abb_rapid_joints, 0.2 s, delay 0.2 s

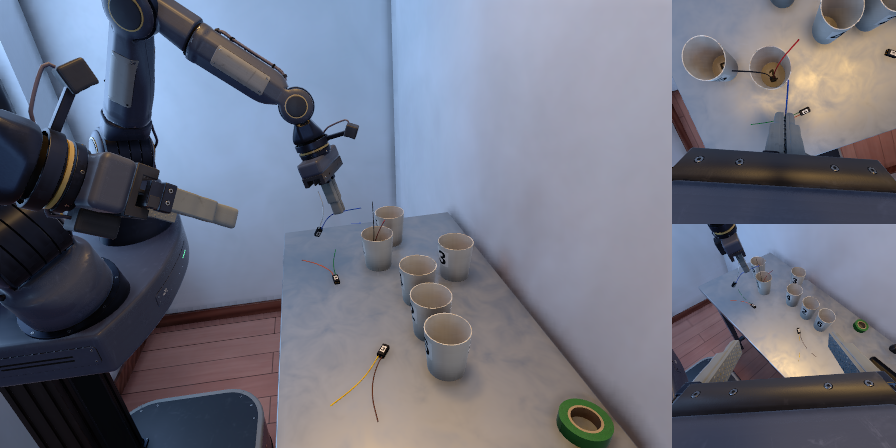R joints 36 -17 -6 120 40 63 63, 345 -311 332, 61 50 -62, 73 -66 18, 110. L joints -51 49 -44 95 25 37 155, 527 40 154, 26 -12 -96, -41 -91 0, 1. Torso joints 535. Camera 484 -724 511, 4 89 -46, 99 -10 -9
T_ROB_R: MoveAbsJ [36.4,-16.5,-5.9,120.3,40.4,63.2,63.2], vmax, fine, tool0;
T_ROB_R: g_MoveTo 110.0;
T_ROB_L: MoveAbsJ [-50.6,49.4,-44.3,95.5,25.3,36.6,155.1], vmax, fine, tool0;
T_ROB_L: g_MoveTo 0.9;
Set_torso [534.8];

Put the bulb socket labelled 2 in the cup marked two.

T_ROB_R: MoveAbsJ [36.3,-16.4,-5.9,120.4,40.4,63.1,63.1], vmax, fine, tool0;
T_ROB_L: MoveAbsJ [-57.9,53.2,-45.2,90.2,30.1,32.9,159.5], vmax, fine, tool0;
T_ROB_L: g_MoveTo 0.0;
